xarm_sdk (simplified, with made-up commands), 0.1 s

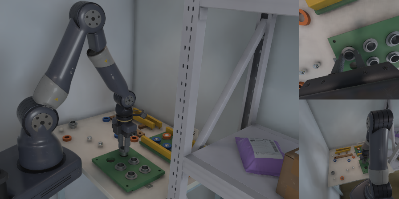R 358 -140 857, 0 0 -100, -31 -95 0, 31. Base. Camera -501 -753 1481, 81 47 -36, 52 -85 5
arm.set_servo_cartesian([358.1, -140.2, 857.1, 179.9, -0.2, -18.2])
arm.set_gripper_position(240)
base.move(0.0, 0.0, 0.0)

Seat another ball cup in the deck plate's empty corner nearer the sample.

arm.set_servo_cartesian([357.6, -140.1, 851.8, 179.9, -0.2, -18.2])
arm.set_gripper_position(0)
base.move(-0.2, 0.1, 0.0)
